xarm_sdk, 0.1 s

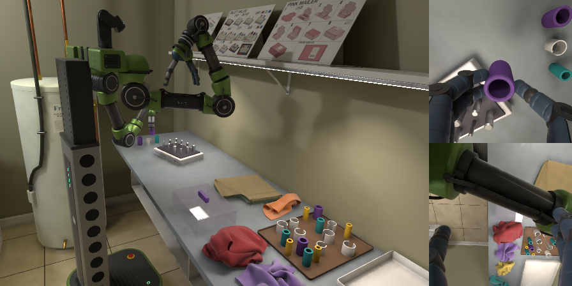R 233 -343 1449, 0 0 -100, 100 0 0, 126, tips 0 -75 146, 12 74 147, -12 74 147. L 467 448 1031, -1 0 -100, 50 87 0, 30, tips 0 24 145, 12 -23 147, -12 -23 146. Base. Camera -396 -1380 1590, 59 74 -32, 79 -61 5
right.set_servo_cartesian([233.1, -343.2, 1449.4, -179.8, 0.0, 90.0])
right.set_gripper_position(850)
right.move_thumb(0.0, -74.8, 145.6)
right.move_index(11.5, 73.6, 146.7)
right.move_middle(-11.5, 73.6, 146.7)
left.set_servo_cartesian([466.6, 448.3, 1030.8, -180.0, -0.3, 149.9])
left.set_gripper_position(203)
left.move_thumb(0.0, 24.3, 144.7)
left.move_index(11.5, -22.8, 146.6)
left.move_middle(-11.5, -23.1, 146.4)
base.move(0.0, 0.0, 0.0)

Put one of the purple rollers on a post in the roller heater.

right.set_servo_cartesian([233.0, -343.2, 1449.4, -179.9, 0.0, 90.0])
left.set_servo_cartesian([502.2, 389.0, 1034.2, -180.0, -0.4, 141.4])
left.set_gripper_position(103)
left.move_thumb(0.0, 14.5, 141.3)
left.move_index(11.5, -14.2, 144.4)
left.move_middle(-11.5, -13.5, 143.6)
